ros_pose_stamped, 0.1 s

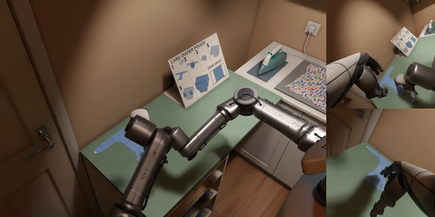R 692 62 76, 1 -1 -100, 100 2 1, 104, tips 9 -10 133, 25 112 135, 6 113 135, -11 113 131. L 644 150 365, 11 -20 -97, -82 54 -21, 48, tips 14 -20 134, 25 -85 135, 6 -84 135, -11 -84 131. Base. Camera 102 609 1190, 50 -50 -71, -71 -70 0
right_pose: {position: {x: 0.6919, y: 0.0623, z: 0.0763}, orientation: {x: 0.701, y: 0.713, z: 0.001, w: 0.005}}
right_gripper: {position: 0.1037}
right_thumb: {thumb_x: 0.0087, thumb_y: -0.0101, thumb_z: 0.1330}
right_index: {index_x: 0.0249, index_y: 0.1123, index_z: 0.1349}
right_middle: {middle_x: 0.0065, middle_y: 0.1127, middle_z: 0.1353}
right_ring: {ring_x: -0.0113, ring_y: 0.1132, ring_z: 0.1313}
left_pose: {position: {x: 0.6439, y: 0.1503, z: 0.3653}, orientation: {x: -0.466, y: 0.877, z: -0.115, w: 0.003}}
left_gripper: {position: 0.0485}
left_thumb: {thumb_x: 0.0135, thumb_y: -0.0196, thumb_z: 0.1339}
left_index: {index_x: 0.0247, index_y: -0.0848, index_z: 0.1353}
left_middle: {middle_x: 0.0065, middle_y: -0.0837, middle_z: 0.1353}
left_ring: {ring_x: -0.0113, ring_y: -0.0843, ring_z: 0.1313}
base: {forward: 0.0000, left: 0.0000, turn_left: 0.000}

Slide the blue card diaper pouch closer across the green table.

right_pose: {position: {x: 0.7146, y: 0.0622, z: 0.0748}, orientation: {x: 0.702, y: 0.712, z: 0.004, w: 0.006}}
right_thumb: {thumb_x: 0.0088, thumb_y: -0.0099, thumb_z: 0.1331}
right_index: {index_x: 0.0249, index_y: 0.1122, index_z: 0.1349}
right_middle: {middle_x: 0.0065, middle_y: 0.1127, middle_z: 0.1354}
right_ring: {ring_x: -0.0114, ring_y: 0.1130, ring_z: 0.1314}
left_pose: {position: {x: 0.6474, y: 0.1729, z: 0.3163}, orientation: {x: -0.401, y: 0.905, z: -0.144, w: 0.000}}
left_gripper: {position: 0.0442}
left_thumb: {thumb_x: 0.0134, thumb_y: -0.0217, thumb_z: 0.1339}
left_index: {index_x: 0.0247, index_y: -0.0817, index_z: 0.1353}
left_middle: {middle_x: 0.0065, middle_y: -0.0807, middle_z: 0.1354}
left_ring: {ring_x: -0.0113, ring_y: -0.0815, ring_z: 0.1313}
base: {forward: 0.0001, left: -0.0001, turn_left: 0.000}
